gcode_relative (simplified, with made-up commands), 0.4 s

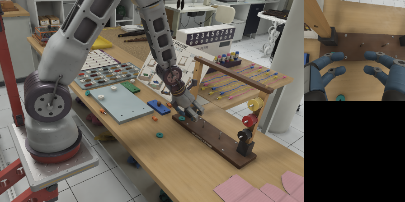R 797 -108 86, 53 -12 -84, 1 -99 14, 40, tips 18 -28 131, 18 28 131, -18 28 130, -18 -28 131. Base. Camera 120 -678 648, 54 67 -51, 81 -59 8

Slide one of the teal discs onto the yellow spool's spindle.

G91 G1 X3.4 Y51.0 Z-20.6 A6.7 B10.9 C-0.6 S40.4
